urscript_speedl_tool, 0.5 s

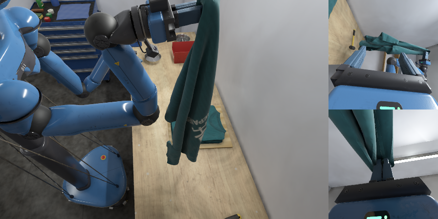R 93 188 393, 98 -18 13, -13 0 99, 7. L -109 661 731, 75 0 -66, 0 -100 0, 94. Base. Camera 1991, 2 81 58, 100 -3 0

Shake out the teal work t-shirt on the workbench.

speedl(in_tool([0.000, 0.000, 0.000, 0.00, 0.00, 0.00]), a=5) # right
rq_move(239) # right
speedl(in_tool([0.000, 0.000, 0.000, 0.00, 0.00, 0.00]), a=5) # left
rq_move(0) # left
set_base([0.000, 0.000, 0.000])
